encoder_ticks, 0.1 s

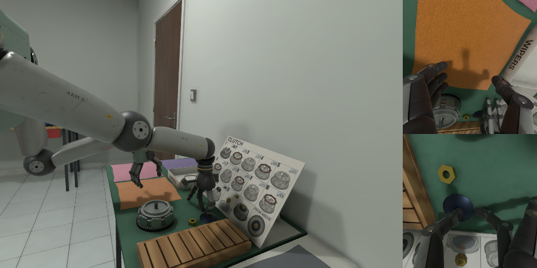R joints 57 -12 -24 23 -37 -80 -31, 667 -39 22, 0 -15 -99, -1 99 -15, 23, tips 0 -22 146, 23 102 129, 0 18 147, -23 103 129. L joints 3 0 -7 114 -4 -105 -154, 502 186 80, 21 0 -98, 94 28 20, 86, tips 0 52 145, 23 -50 146, 0 -51 146, -23 -51 147. Torso joints 805. Base. Camera 296 -658 458, 46 86 -19, 89 -46 7
2693,1916,1773,2308,1623,1133,1692,23,0,-22,146,23,102,129,0,18,147,-23,103,129,2081,2046,1973,3346,2004,856,298,86,0,52,145,23,-50,146,0,-51,146,-23,-51,147,805,0,0,2048

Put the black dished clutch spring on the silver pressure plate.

2685,1914,1775,2322,1611,1124,1708,18,0,-17,145,23,103,129,0,17,147,-23,103,129,2081,2046,1974,3346,2004,856,298,86,0,53,145,23,-50,146,0,-51,146,-23,-51,147,805,0,0,2048
